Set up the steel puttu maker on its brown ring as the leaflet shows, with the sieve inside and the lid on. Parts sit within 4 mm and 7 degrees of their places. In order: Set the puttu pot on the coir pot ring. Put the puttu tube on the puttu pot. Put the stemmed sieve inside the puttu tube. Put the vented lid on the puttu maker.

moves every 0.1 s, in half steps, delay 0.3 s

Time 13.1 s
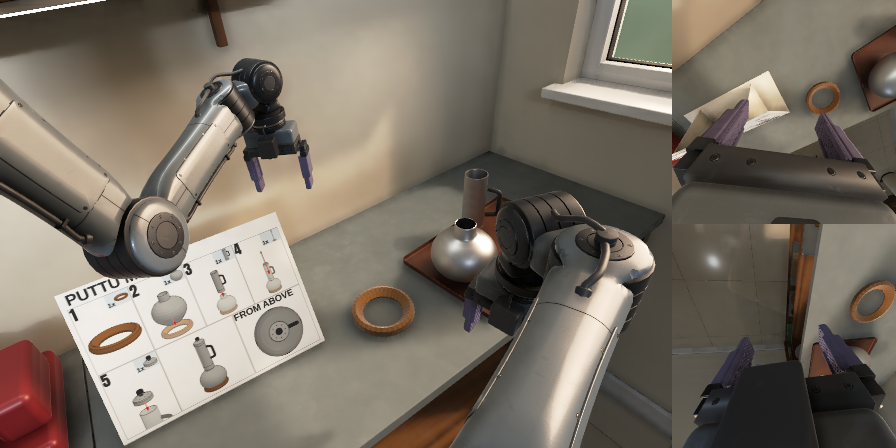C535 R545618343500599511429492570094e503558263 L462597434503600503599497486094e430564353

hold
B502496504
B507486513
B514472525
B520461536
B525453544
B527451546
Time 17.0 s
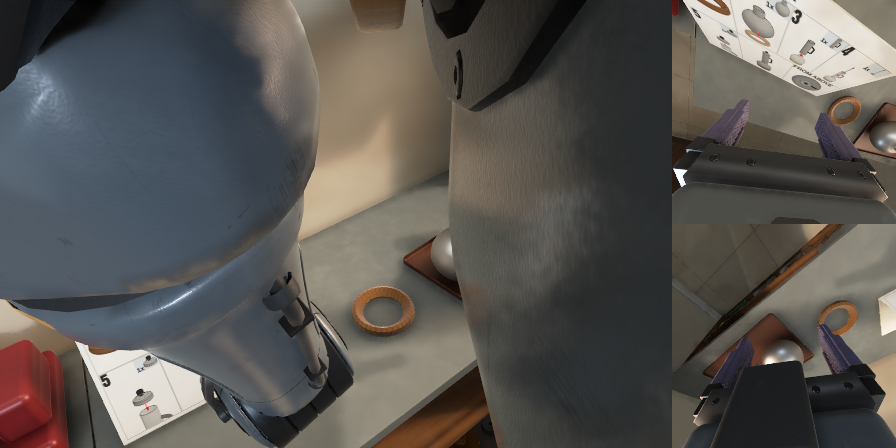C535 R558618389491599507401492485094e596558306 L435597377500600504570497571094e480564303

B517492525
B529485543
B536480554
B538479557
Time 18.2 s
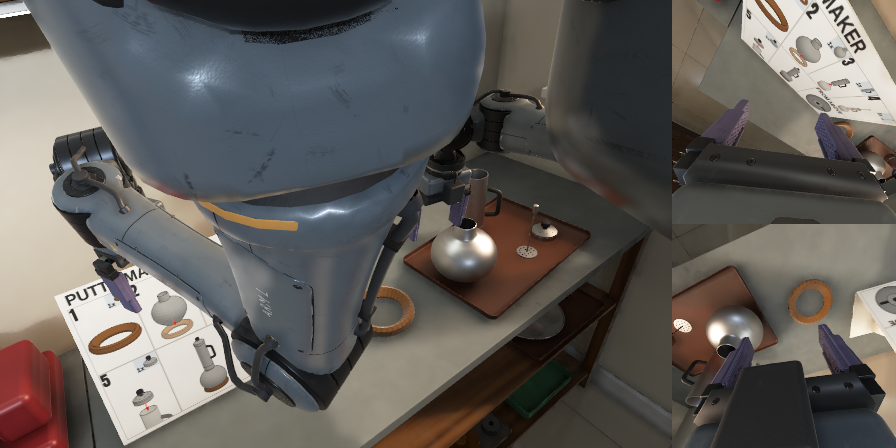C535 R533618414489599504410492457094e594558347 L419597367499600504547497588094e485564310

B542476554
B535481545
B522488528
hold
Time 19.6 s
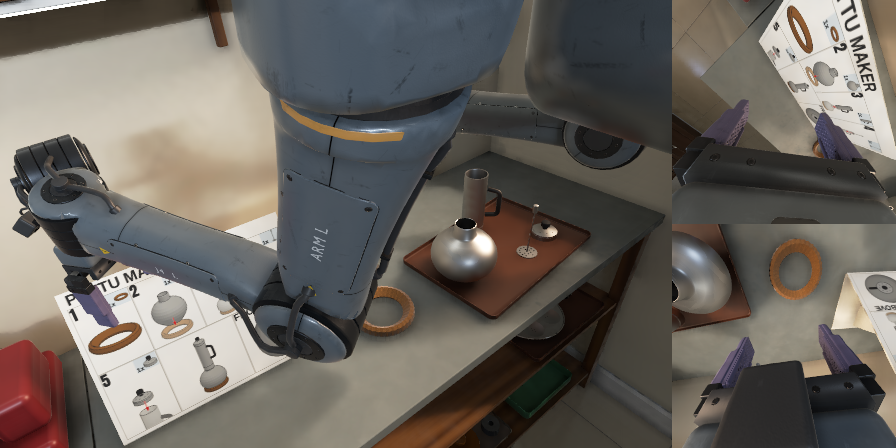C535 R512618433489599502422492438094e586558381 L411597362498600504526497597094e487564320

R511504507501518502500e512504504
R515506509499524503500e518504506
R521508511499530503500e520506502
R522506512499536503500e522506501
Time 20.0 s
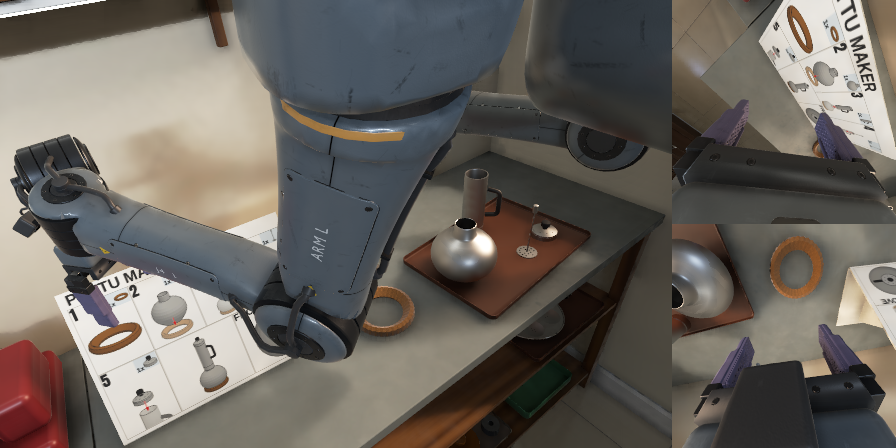C535 R513618434489599503417492445094e587558381 L411597362498600504526497597094e487564320

R525506513500538504500e524508501
R528508515499542506500e530508503
R530510514499546506500e530508503
R533508515499550506500e533508501
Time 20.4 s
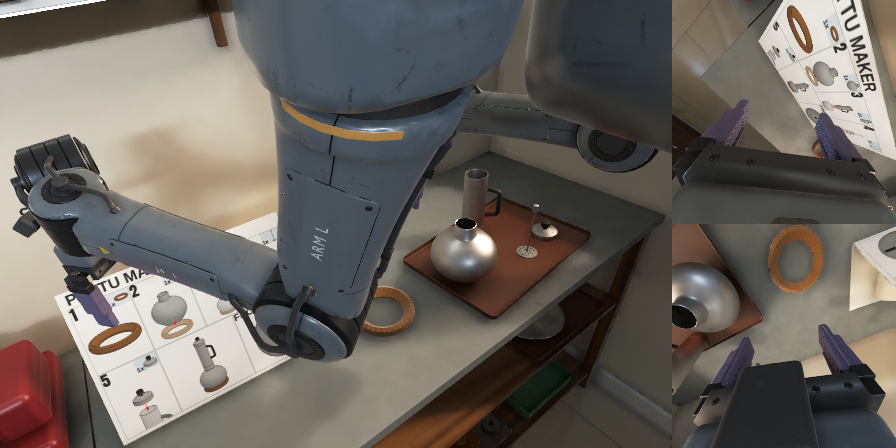C535 R518620437487599505406490467094e591559382 L411597362498600504526497597094e487564320

R534508514498552508500e535508500
R537508515498556508500e538508500
R539508514496558509500e539508502
R538506512496558509500e540506501
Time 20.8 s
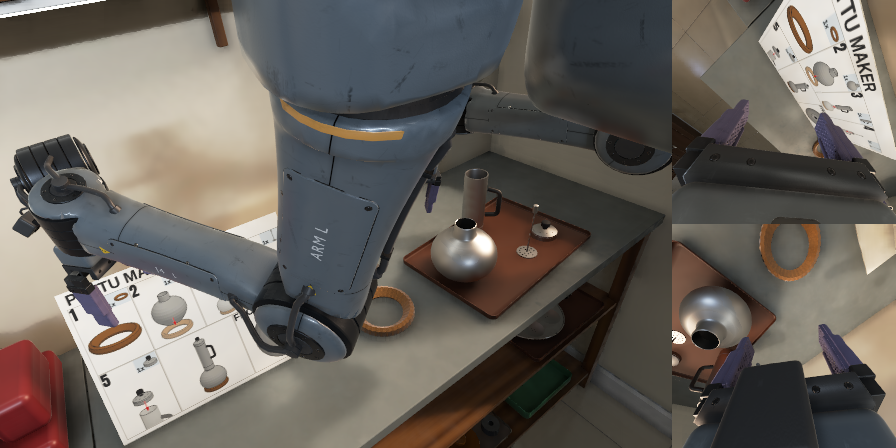C535 R525622440485598510401485503094e598561382 L411597362498600504526497597094e487564320

R540506511495560510500e542504500
R539506509496560512500e542504500
R539506506494560513500e544504499
R540504504494560513500e544502499
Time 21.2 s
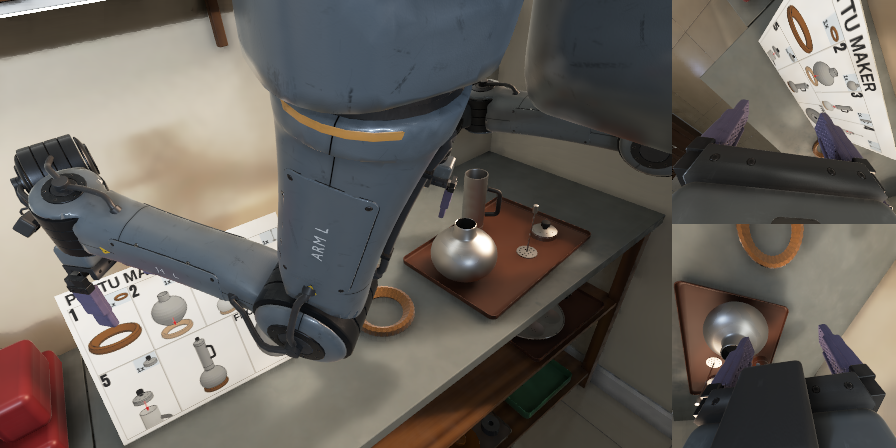C535 R533623443484598514414479546094e606563382 L411597363498600504526497597094e487564320

R540502504494560513500e544500499
R538502500492558514500e544500499
R535500500491558515500e541498498
R536500497491556515500e539496499
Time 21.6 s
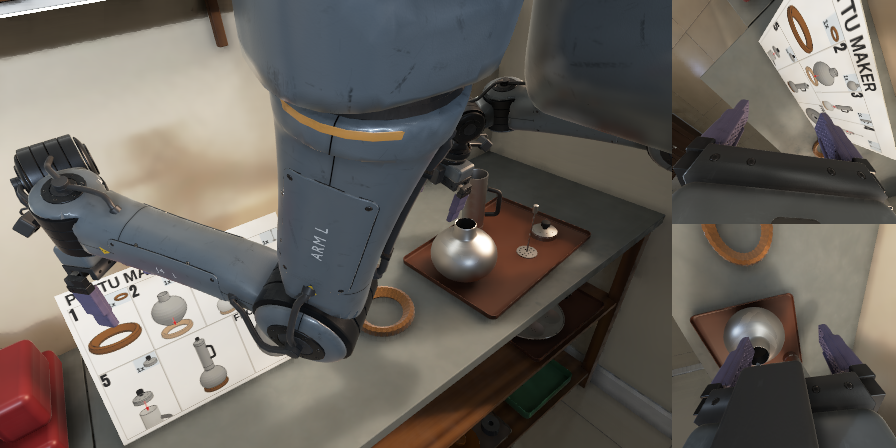C535 R542624444481597518446474580094e616564382 L411597363498600504526497597094e487564320

R533500496490554514500e539496499
R532502494490550514500e537494499
R530500491491548512500e538494497
R527498490491546512500e537494499
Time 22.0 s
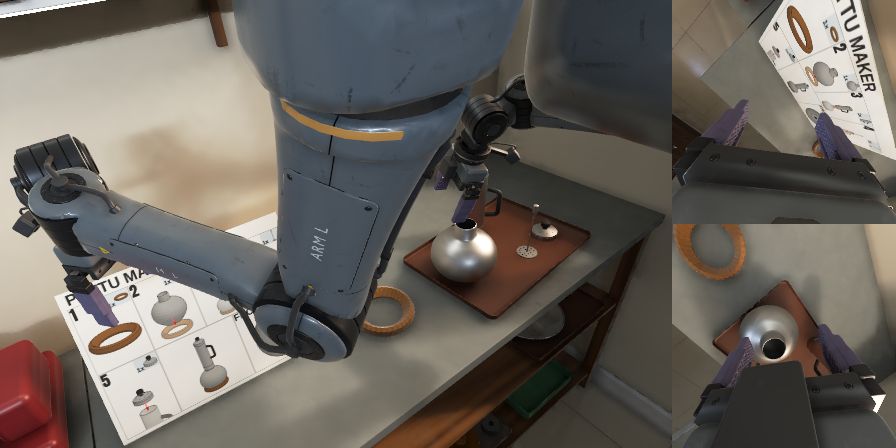C535 R550624444479596521489477597094e626563381 L411597363498600504526497597094e487564320

R525500491490542511500e532494499
R524500493490540511500e528492499
R521498492490536511500e527492498
R520498490492532510500e525494499
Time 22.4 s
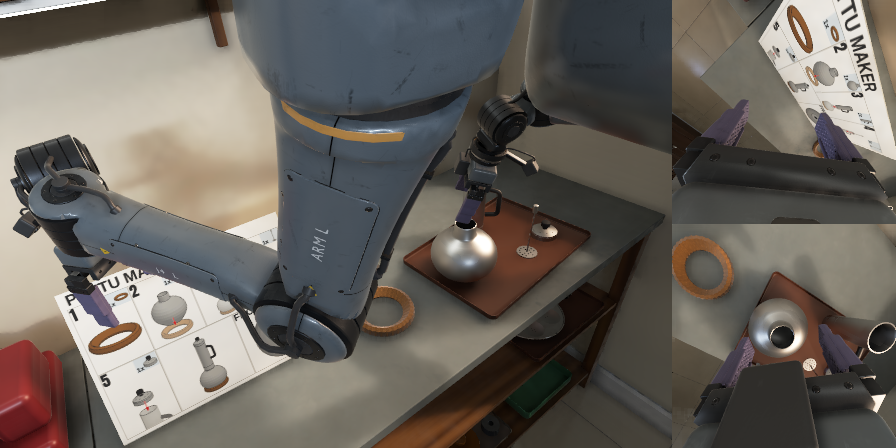C535 R556624442478595522526484595094e634562381 L411597362498600504526497597094e487565320

R517500489493528507500e522494498
R514498492493524507500e516494499
R510498494494520506500e514494501
R510500494496514505500e512496500
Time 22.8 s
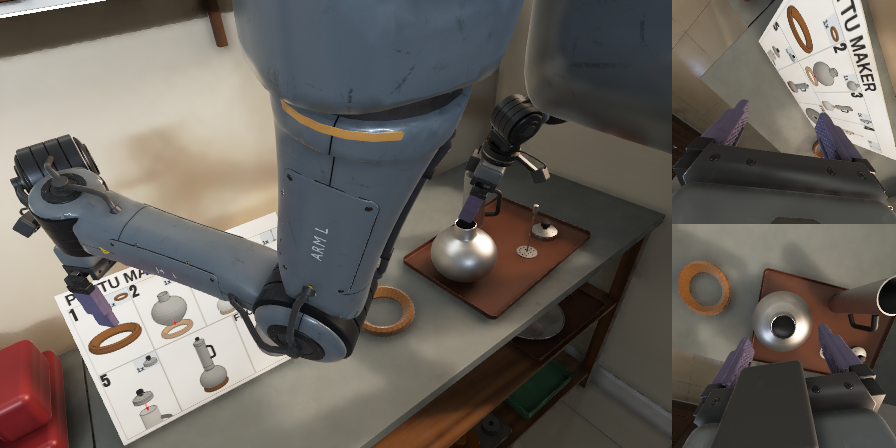C535 R561624440476595522552493585094e641560381 L411597362498600504526497597094e487565320

R506500494497510502500e509498499
R503500498498508501500e504498500
R502500499498504501500
R502500499
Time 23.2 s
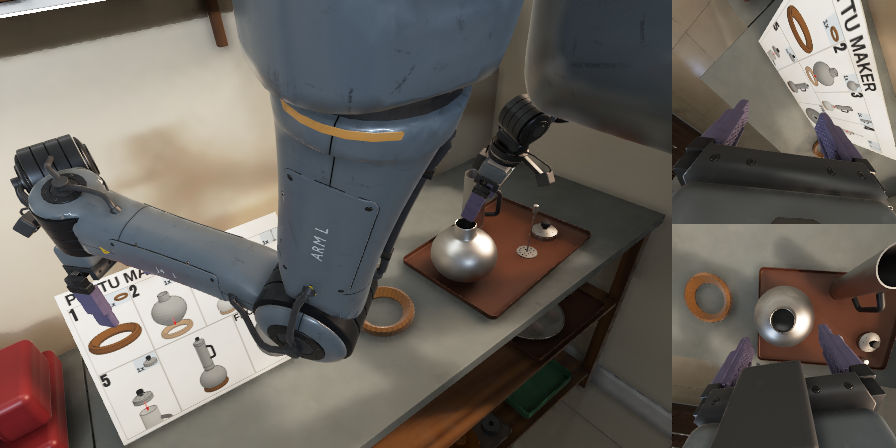C535 R563624438476595521563499578094e644559380 L411597362498600504526497597094e487564320

hold
hold
R497512502500500500473
R493526504
R489546505
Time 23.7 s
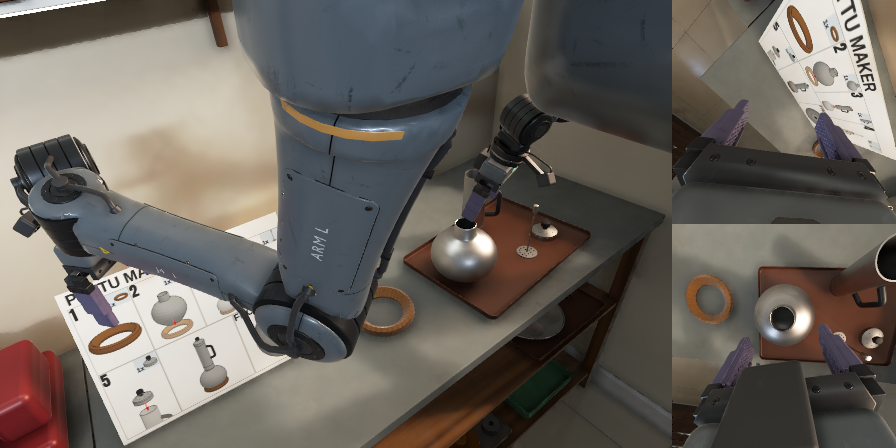C535 R564623438476595521565500576094e645559380 L411597363498600504526497597094e487564320

R485562509
R483564511
R486554511
R491538508
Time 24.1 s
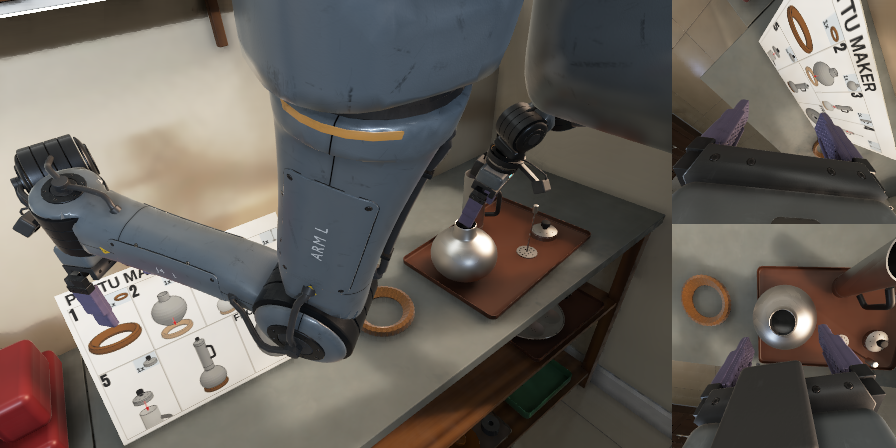C535 R562629439476595520565500576088e643559381 L411597363498600504526497597094e487564320

R494524506
R497512502
hold
R500500500
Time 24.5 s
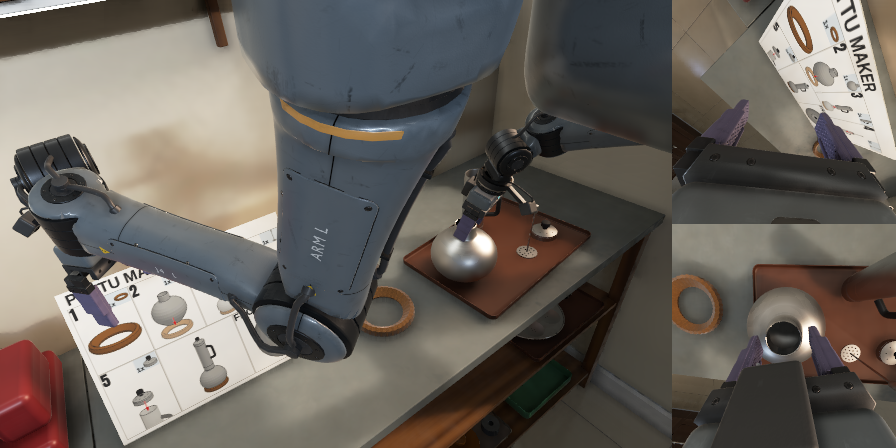C535 R559641441476595520565500576067e639560382 L411597362498600504526497597094e487564320

R500500500500500500470
hold
R500500500
hold
hold
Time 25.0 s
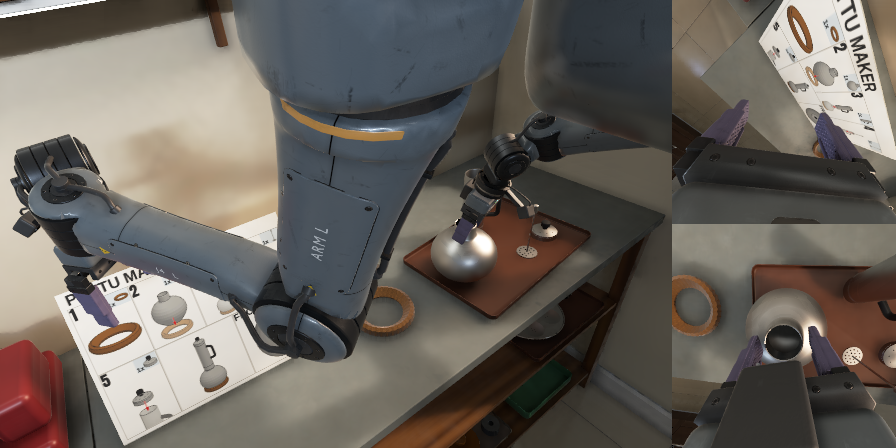C535 R559643441476595521565500576067e638560382 L411597362498600504526497597094e487564320

hold
hold
hold
R500490500
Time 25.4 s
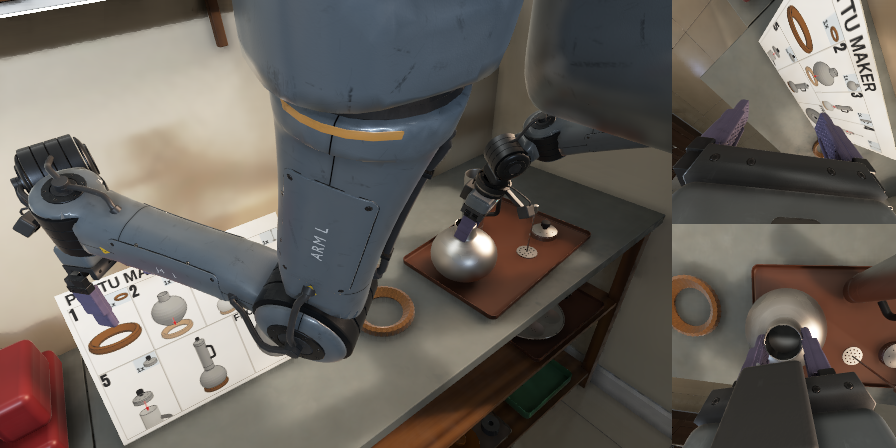C535 R559643441476595521565500576047e638560382 L411597362498600504526497597094e487564320

R500478500
R496460500
R492446498500498500500
R475450490501496502500
R457464480501494502500
R442478467500490500500
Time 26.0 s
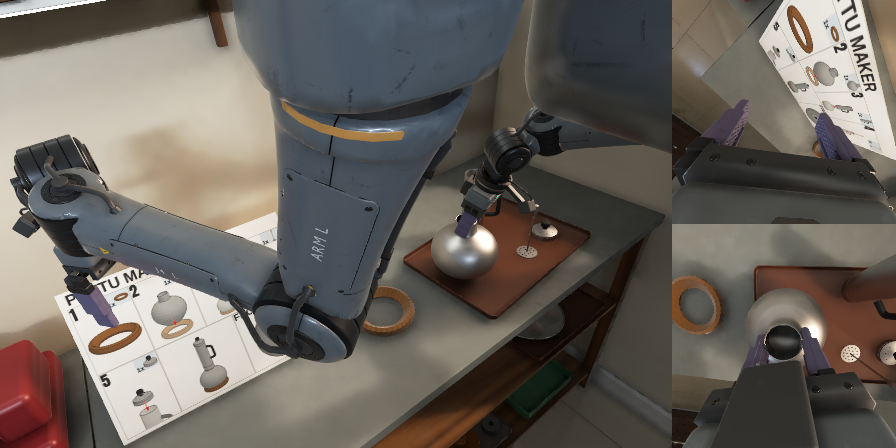C535 R559639441476595520565500576047e639560382 L411597362498600504526497597094e487564320

R433486464500490500500
R440490467500490500500
R451492474501492502500
R469494484501494502500
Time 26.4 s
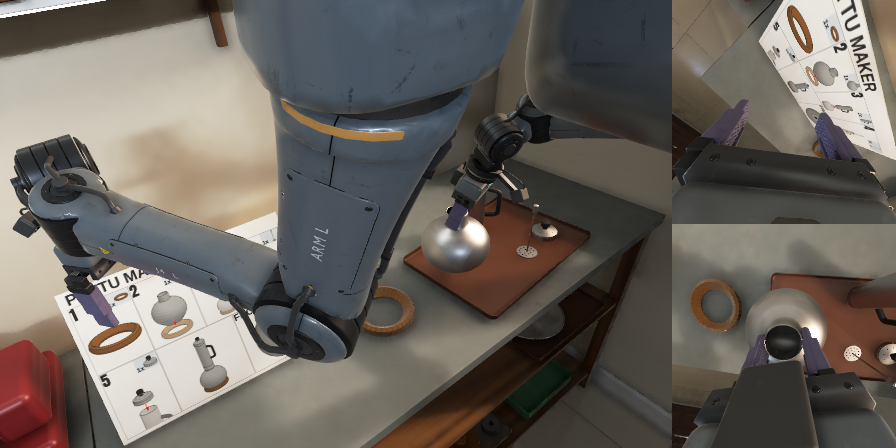C535 R550631437475595519561500579047e635561382 L411597362498600504526497597094e487564320

R481496488
hold
hold
hold
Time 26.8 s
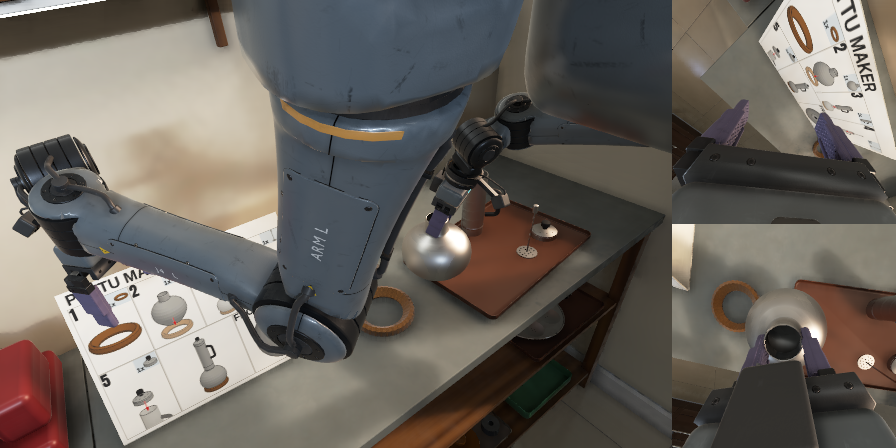C535 R540629431474595518556500583047e629563382 L411597362498600504526497597094e487564320

hold
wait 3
R490498495500498500500
R477498489
R454500479500496500500
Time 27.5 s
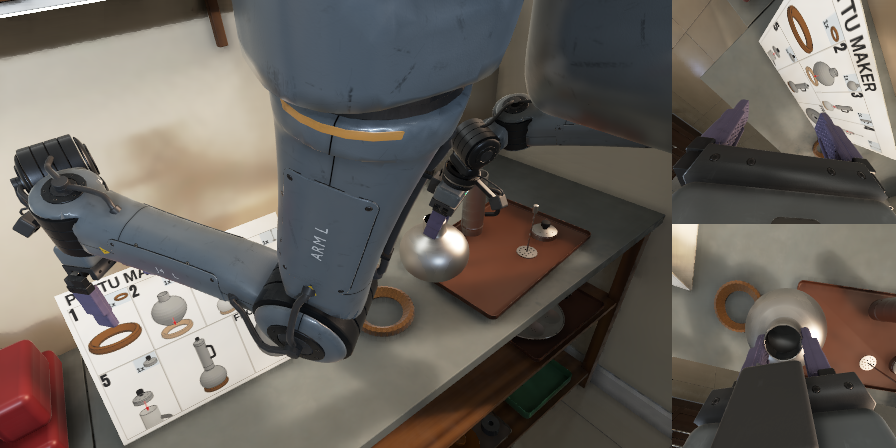C535 R539629430473595518556500583047e628563381 L411597362498600504526497597094e487564320

R439502470500494500500
R422502461500492500500
R414504456500490500500
R414508456498490501500
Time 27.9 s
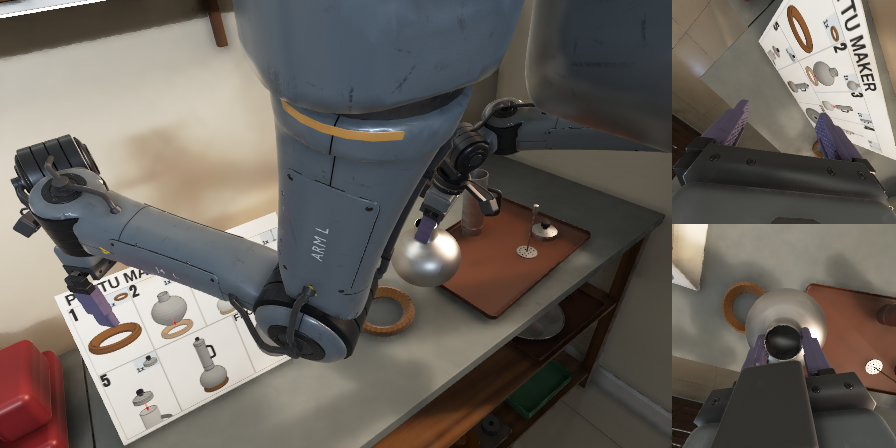C535 R531630426473595517554500584047e624563382 L411597362498600504526497597094e487564320

R425516462498490501500
R447532471500490500500
R469544484500490500500
R489542493500494500500e482492513
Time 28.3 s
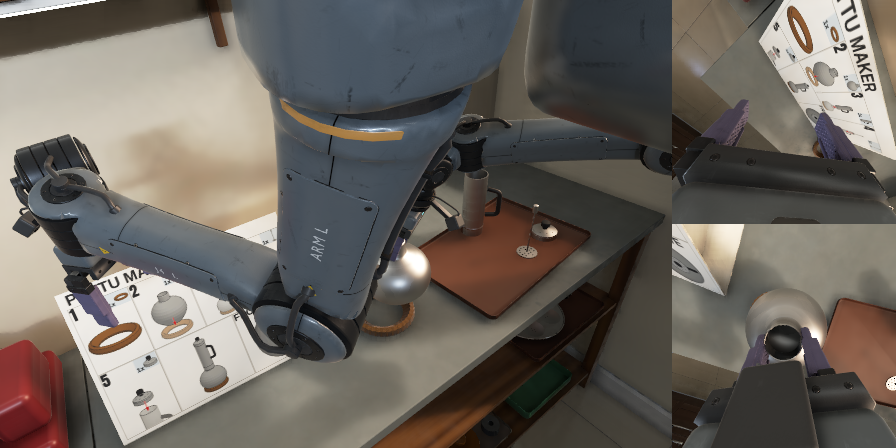C535 R513632417472595515548500588047e611563382 L411597362498600504526497597094e487564320

R496532498501496502500
R501518502500494500500
R502510499500490500500
R500504500500488500500
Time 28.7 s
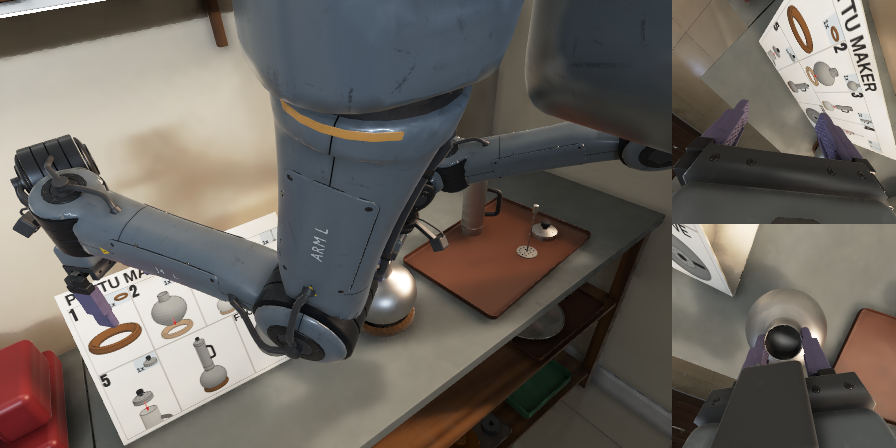C535 R507641414471595513542500591047e603562384 L411597362498600503526497597094e487564320

R503504501500486500500
R502502499500484500500
R502502499500486500500
R502502499499488498500
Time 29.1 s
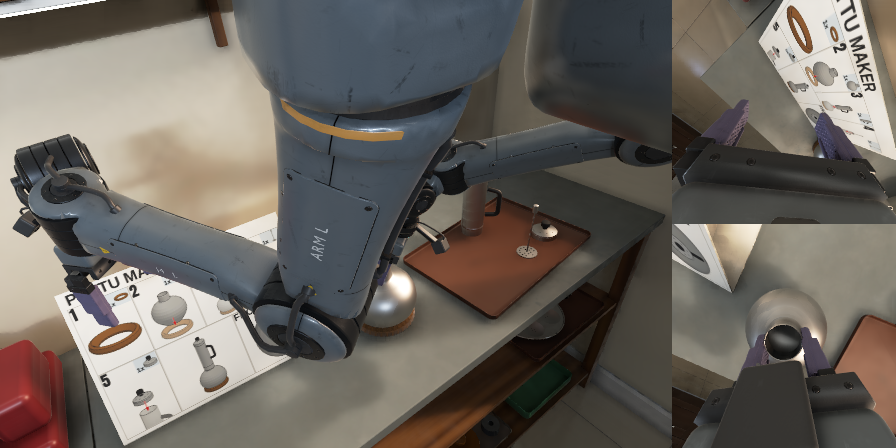C535 R507643414470595511535500594047e603561385 L411597363498600504526497597094e487564320

hold
R502500499502498499500
hold
hold
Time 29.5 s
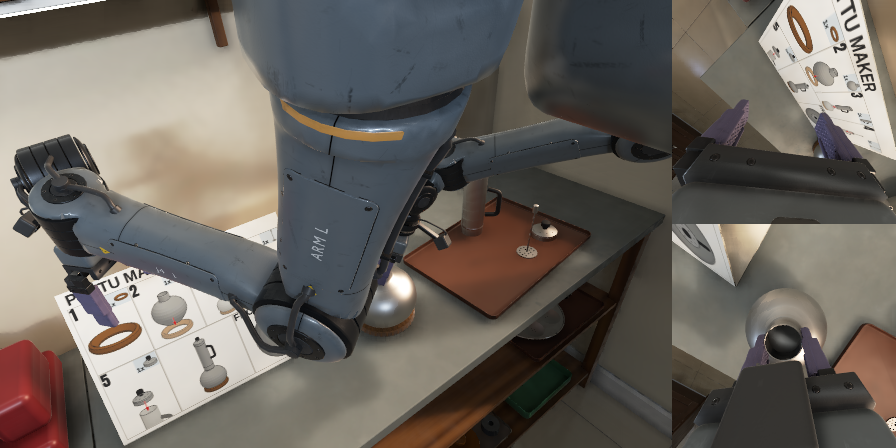C535 R507644414469595508526501597047e602560387 L411597363498600504526497597094e487564320

hold
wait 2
R500502500499498498519
hold
hold
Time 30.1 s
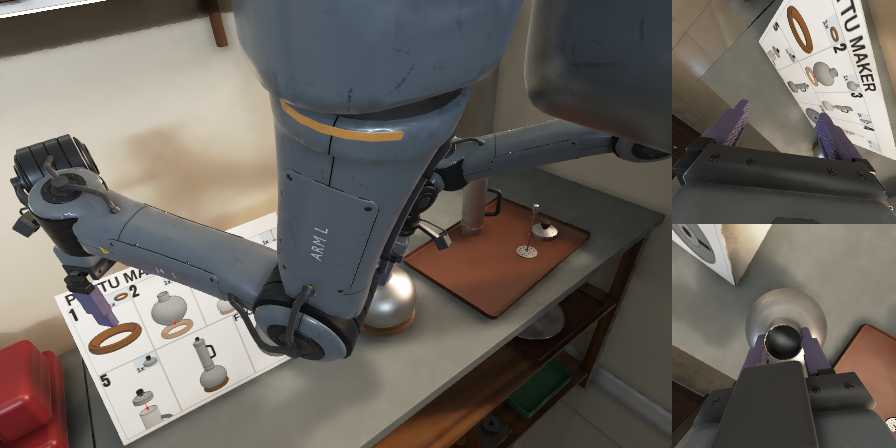C535 R507644414469595508526500597047e602560387 L411597363498600504526497597094e487564320

hold
hold
hold
hold
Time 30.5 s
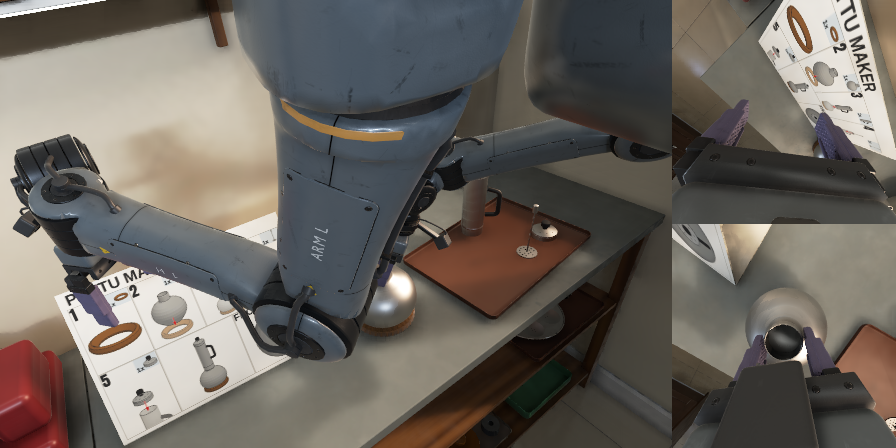C535 R507644414470595507525500597062e602560387 L411597363498600504526497597094e487564320

hold
R504488500
R509472499
R518452498500502500500
R529438501500504500528
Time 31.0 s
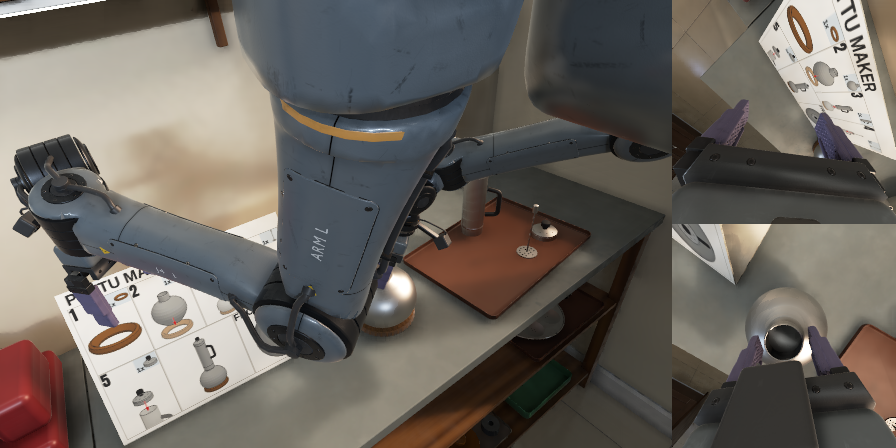C535 R507644414470595507525500597066e602560387 L411597362498600504526497597094e487564320

R547442523501508502500
R561454545501514502500
R572470564500520500500
R576482573500522500500
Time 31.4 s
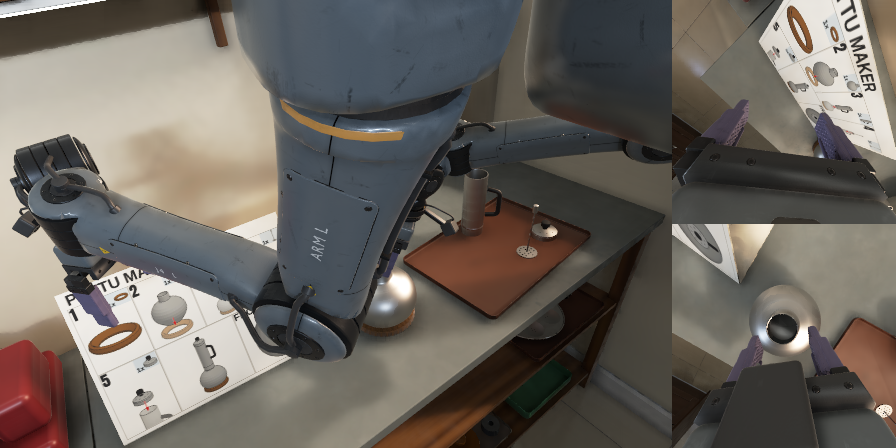C535 R511634413470595508526500596066e608561387 L411597362498600504526497597094e487564320

R578486577501524502500
R578486577501524502500
R581486577501524502500
R579484578501524502500
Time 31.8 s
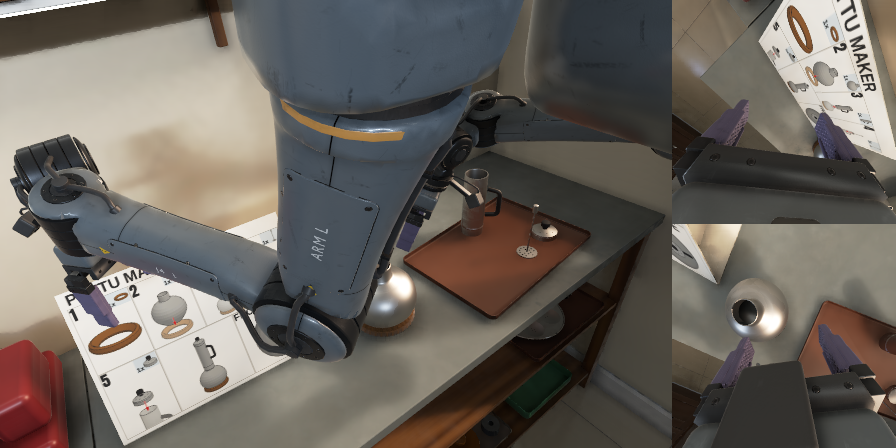C535 R526626426470595513539500592094e619561387 L411597362498600504526497597094e487564320

R578486577503524501500e538484516
R578486577503524501500
R581486577501524502500
R579490576501524502500
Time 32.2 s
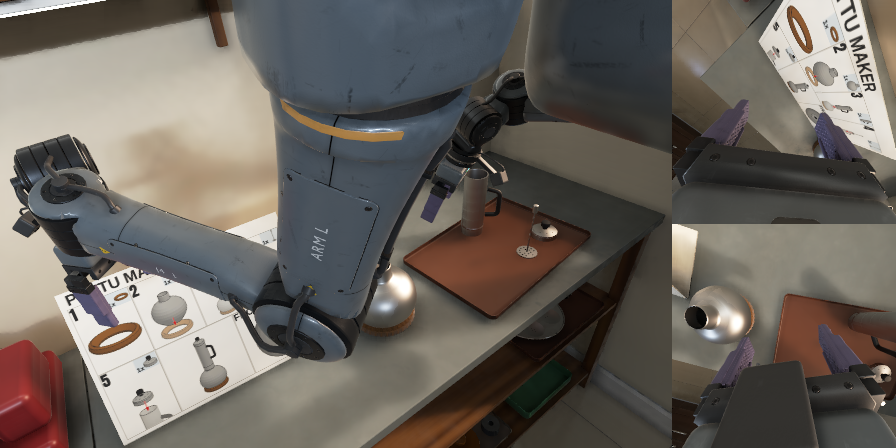C535 R543623444472594519556500583094e629559389 L411597363498600504526497597094e487564320

R578494577501524502500
R576498573501524502500
R567502562500520500500
R552504550502516499500
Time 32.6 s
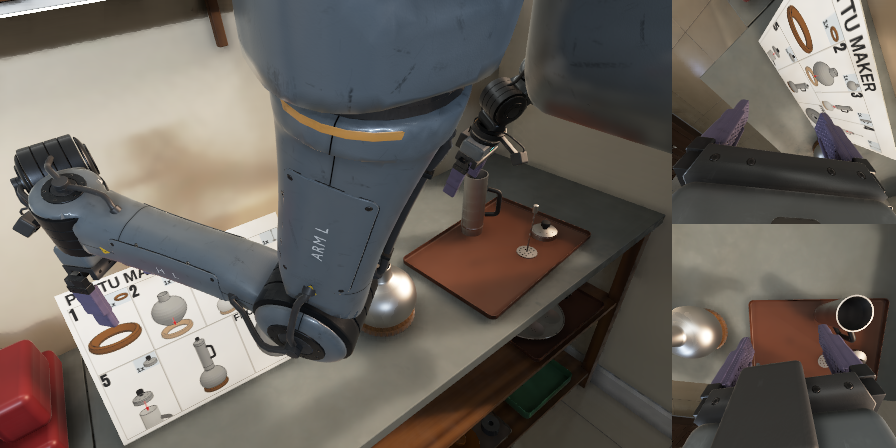C535 R561620461475593525570500571094e636555392 L411597363498600504526497597094e487564320

R535504535503510501500
R522504520501506502500
R511502510500504500500
hold
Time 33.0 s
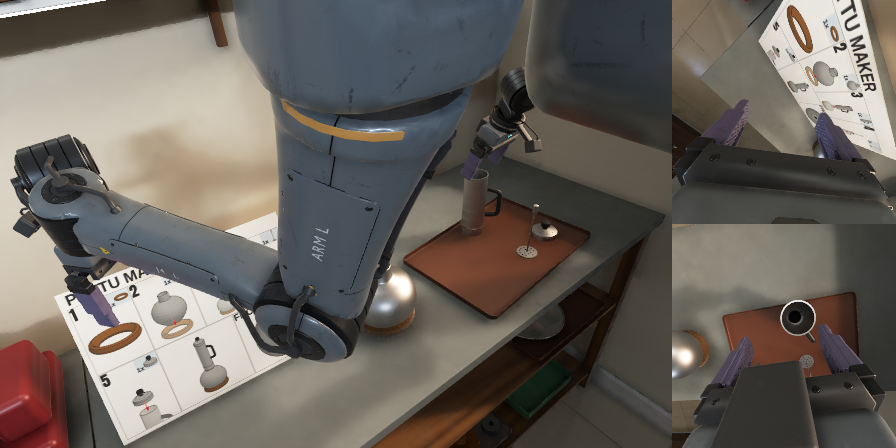C535 R575620475478593529580500560094e640552395 L411597363498600504526497597094e487564320

hold
hold
hold
hold
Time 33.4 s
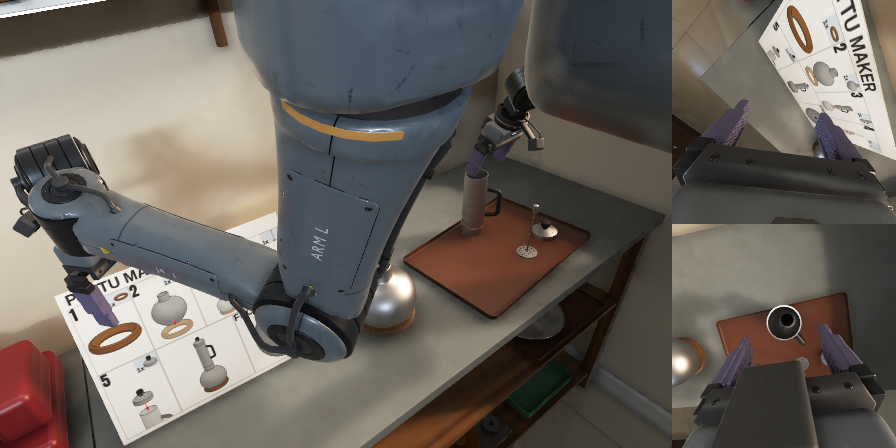C535 R578621478479593530582500557094e640552396 L411597363498600504526497597094e487564320

hold
R498508504500500500483
R495518510
R491530515
R488542519
R489546516
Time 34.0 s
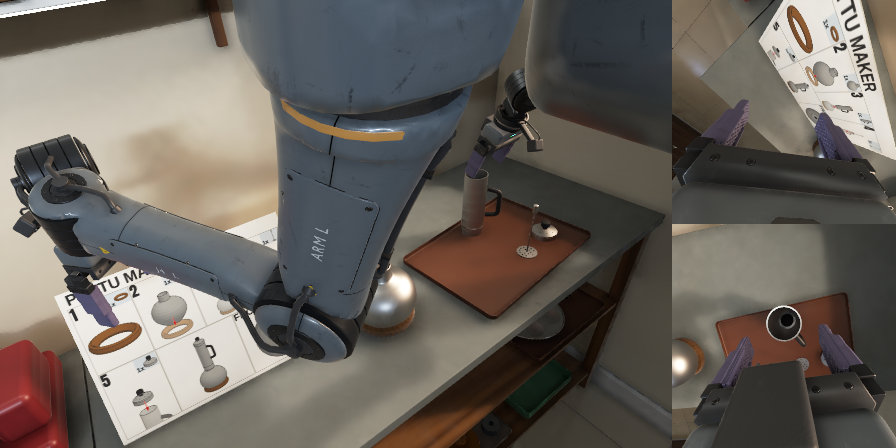C535 R578622478479593530582500557094e640552396 L411597362498600504526497597094e487564320

R491540515
R493530511
R494520506
R499510503
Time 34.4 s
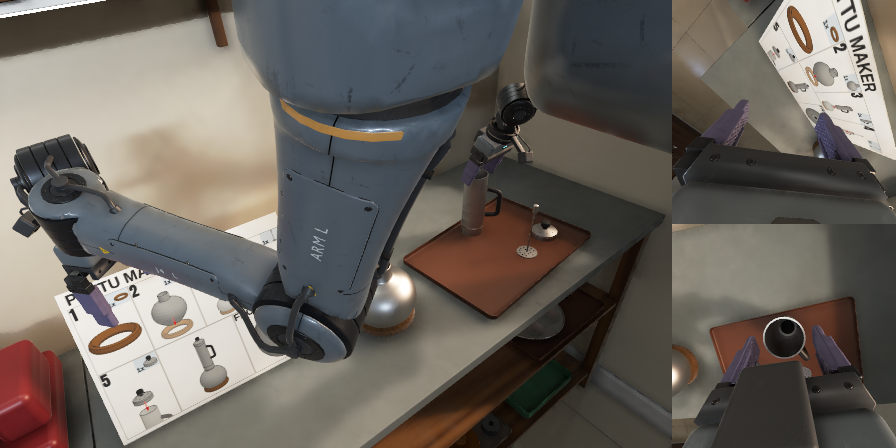C535 R576631482479593530582500557077e635552399 L411597362498600504526497597094e487564320

hold
hold
R500500500500500500470
hold
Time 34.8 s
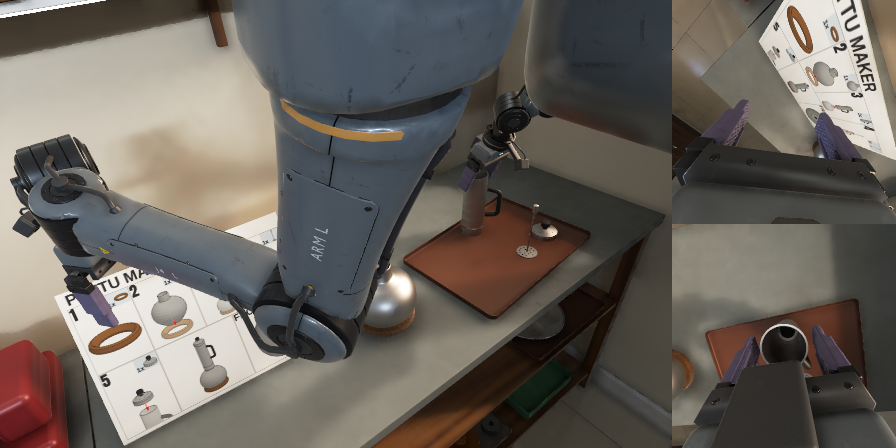C535 R575635483479593530582500557077e631551400 L411597362498600504526497597094e487564320

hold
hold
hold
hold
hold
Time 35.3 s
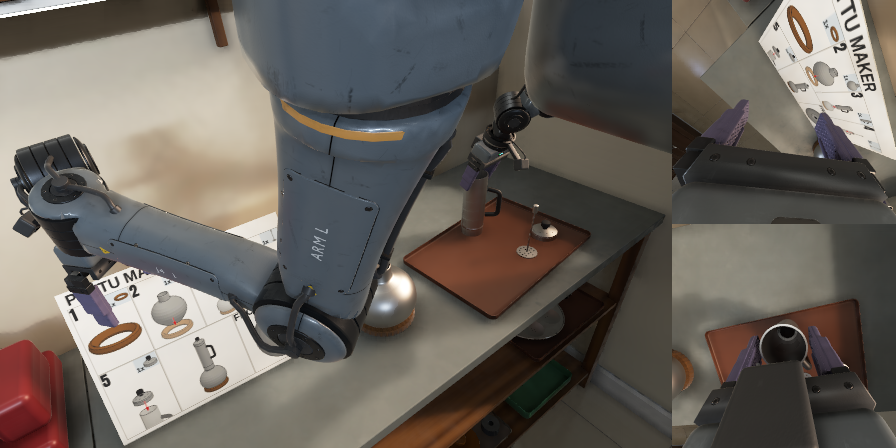C535 R575635483479593530582500557060e631551400 L411597362498600504526497597094e487564320

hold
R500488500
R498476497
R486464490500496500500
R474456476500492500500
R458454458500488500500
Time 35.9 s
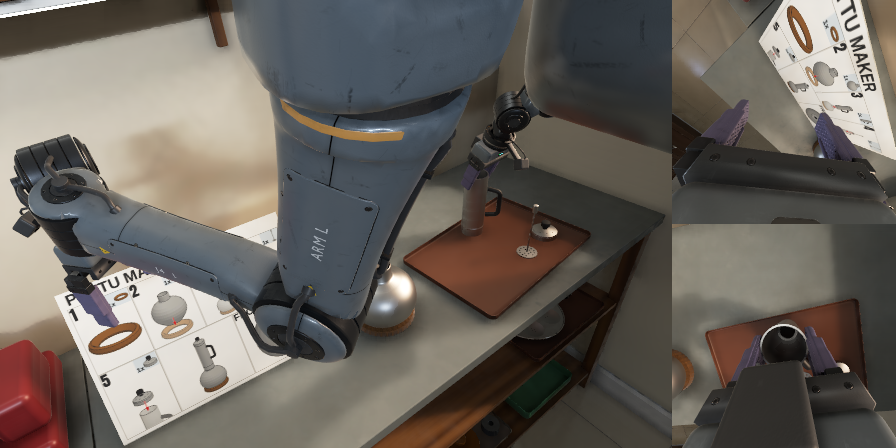C535 R575634483479593530582500557058e632551400 L411597362498600504526497597094e487564320

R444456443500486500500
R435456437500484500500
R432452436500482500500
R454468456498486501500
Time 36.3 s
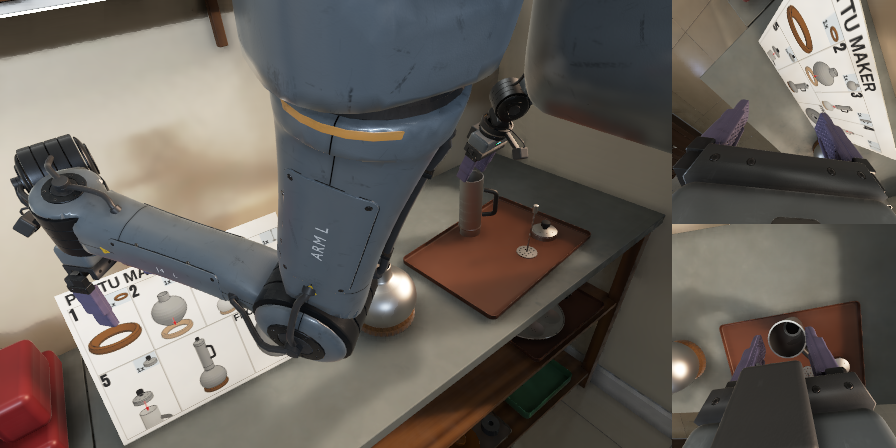C535 R569625478477593529579500562059e634552398 L411597363498600504526497597094e487564320

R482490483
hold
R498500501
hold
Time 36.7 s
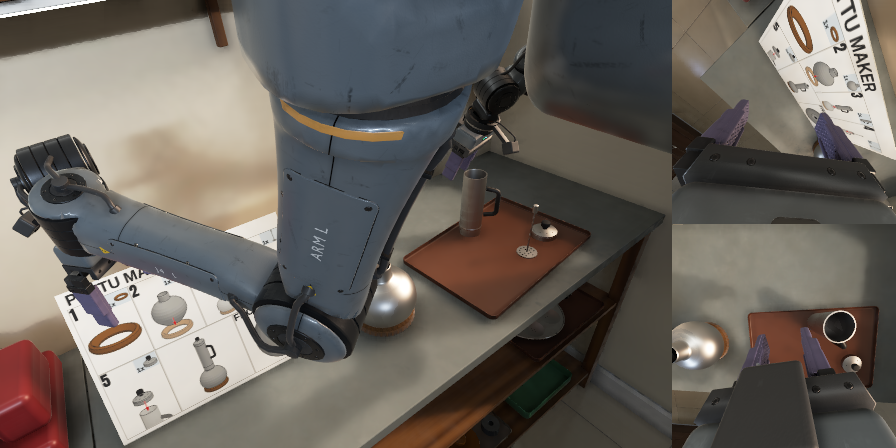C535 R557616465474593527571500570047e632555395 L410597362498600504526497597094e487564320

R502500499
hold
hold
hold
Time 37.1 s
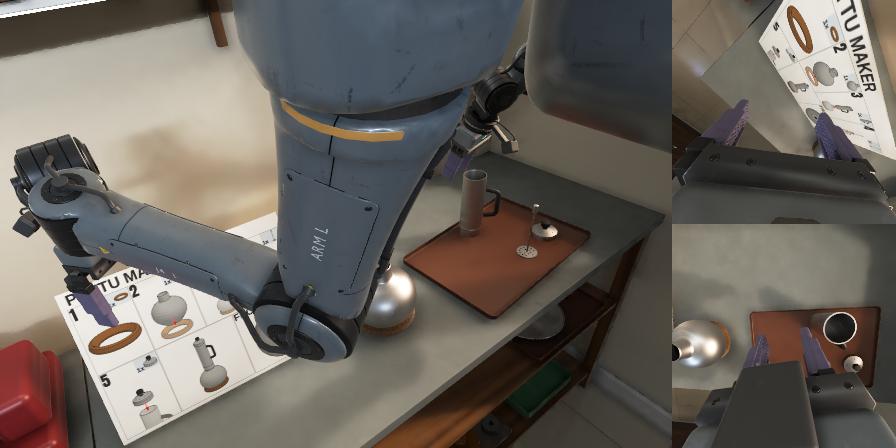C535 R556616465474593526571500571047e631555395 L411597362498600504526497597094e487564320

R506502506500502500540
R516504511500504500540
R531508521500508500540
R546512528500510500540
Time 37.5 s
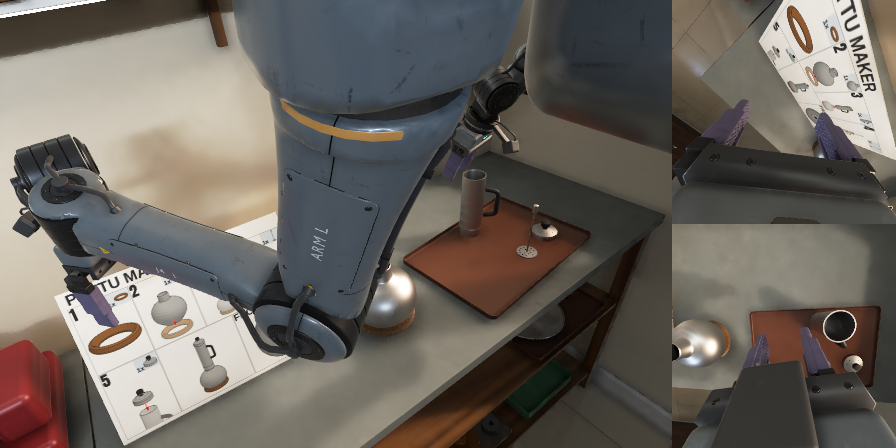C535 R557616465474593526571500570047e632555395 L411597362498600504526497597094e487564320

R557514535500512500540
R561514538500514500536
R555512532502512499500
R542510526502510499500
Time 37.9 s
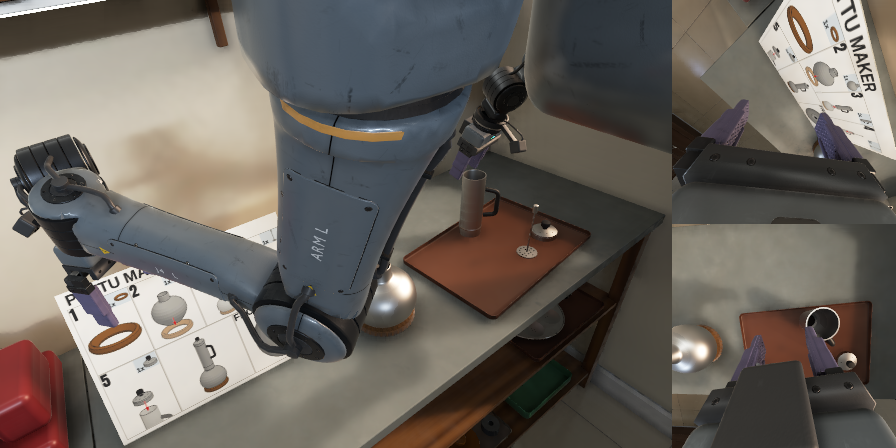C535 R565618470475593528575501566066e634554395 L411597362498600504526497597094e487564320

R528508518500508500500
R516502511
R508500505
R503502501
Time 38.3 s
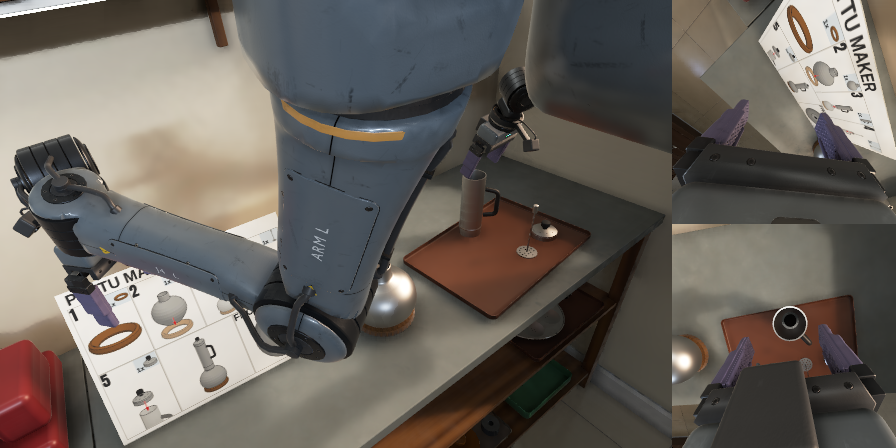C535 R575621477478593530581500559094e638553395 L411597362498600504526497597094e487564320

hold
hold
hold
hold
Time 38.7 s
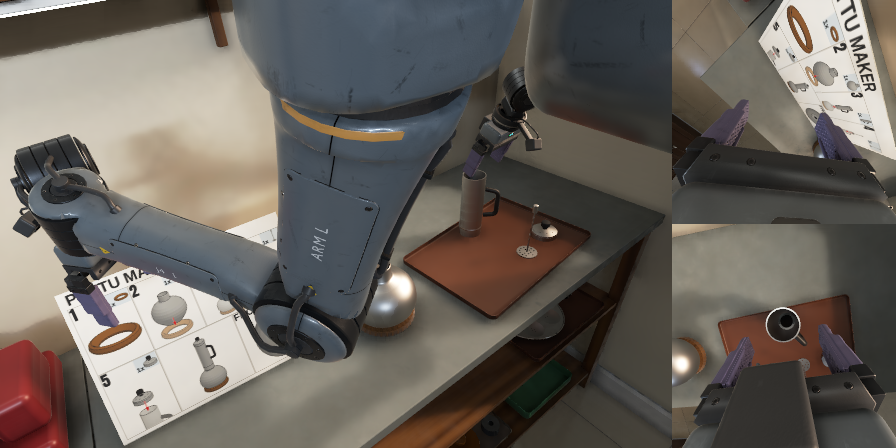C535 R577621478478593530581500558094e639552396 L411597363498600504526497597094e487564320

hold
R498508504500500500483
R494518506
R492530510
R490540514
R489544516
R490542514
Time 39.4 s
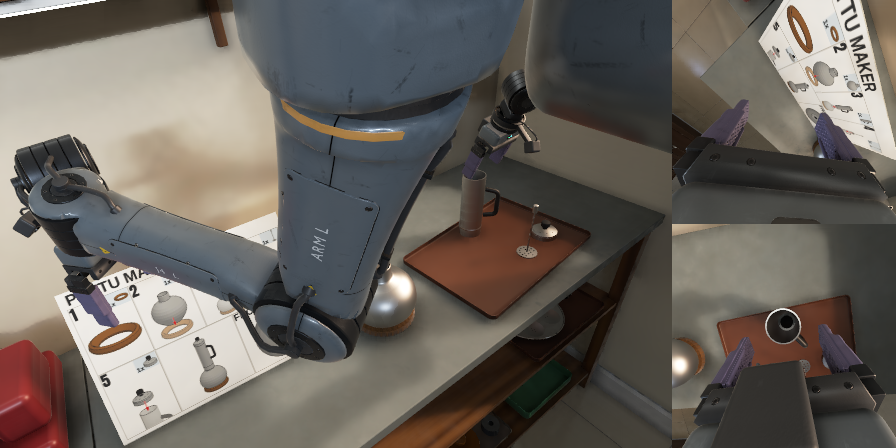C535 R576623478478593530581500558094e638552396 L411597363498600504526497597094e487564320

R492530510
R497518507
R498508504
hold
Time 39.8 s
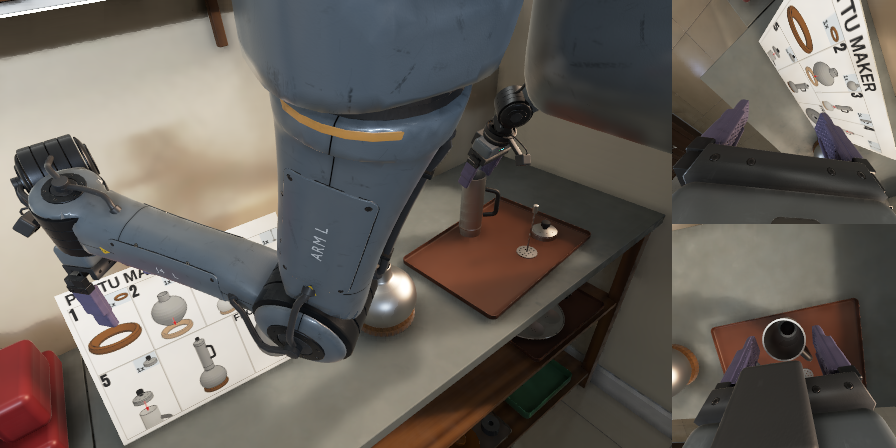C535 R574632482478593530581500558077e633552398 L411597362498600504526497597094e487564320

hold
R502500499500500500470
hold
hold
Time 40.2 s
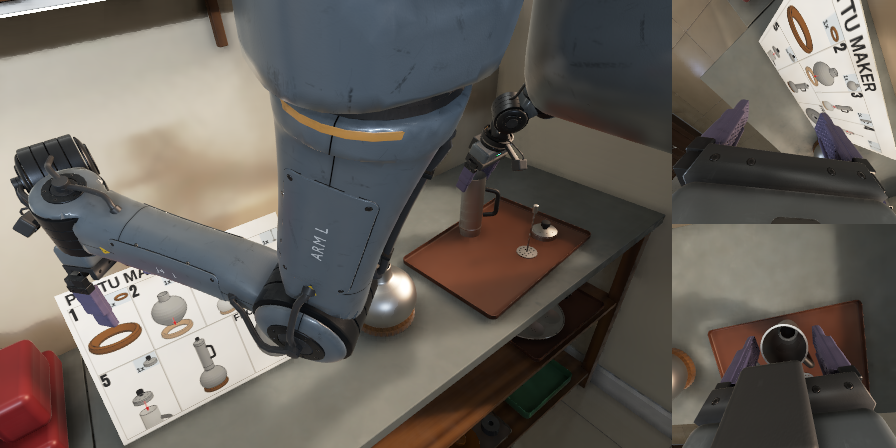C535 R573635482478593530581500558077e631552399 L411597362498600504526497597094e487564320

hold
hold
hold
hold
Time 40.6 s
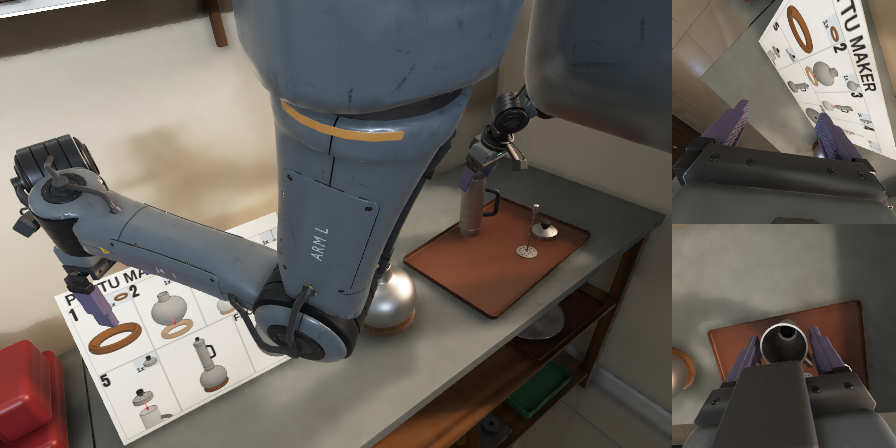C535 R573635482478593530581500558061e631552399 L411597362498600504526497597094e487564320

hold
R500490500
R497476499
R488464491500498500500
R474456476500494500500
R458452458500488500500
